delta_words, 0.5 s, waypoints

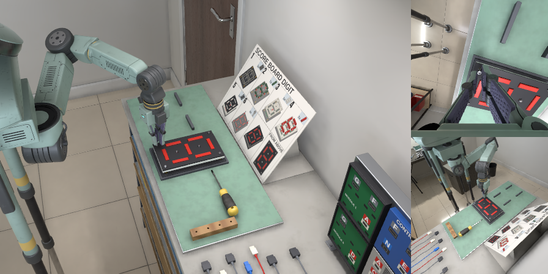R -161 1031 1126, 0 100 0, 80 0 60, 8. Base. Camera 1115, 0 67 74, 100 0 0

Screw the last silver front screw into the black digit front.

R down 7 close 8 B500500500
